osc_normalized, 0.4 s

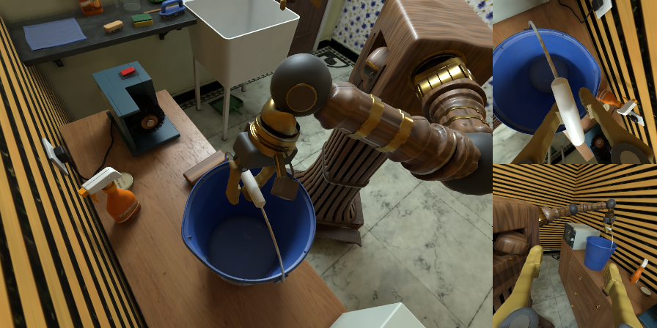R 408 -88 419, -33 94 -7, 94 32 -8, 100. L 488 586 366, 24 23 -94, 80 50 33, 16. Camera 482 793 745, 1 -58 -82, -99 -14 8

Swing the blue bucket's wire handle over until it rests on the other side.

[0.000, 0.000, 0.000, 0.000, 0.000, 0.000, -1.00, 0.023, 0.016, -0.012, 0.000, 0.000, 0.000, 0.68]
